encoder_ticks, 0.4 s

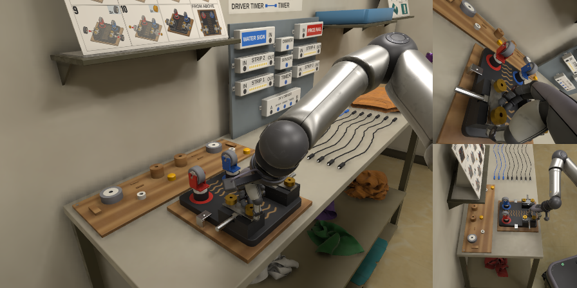R joints 142 56 43 138 -105 -90 123, 398 -202 76, 0 0 -100, 64 -77 0, 35, tips 11 15 104, 19 63 105, 4 63 105, -8 34 54. Torso joints 704. Base. Camera 247 249 426, 40 -82 -40, -91 -42 -5
3660,2689,2537,3616,856,1024,3445,35,11,15,104,19,63,105,4,63,105,-8,34,54,704,0,0,2048

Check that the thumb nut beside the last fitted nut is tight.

3707,2779,2545,3611,824,1073,3213,35,12,15,104,19,63,105,5,62,105,-8,34,56,704,0,0,2048
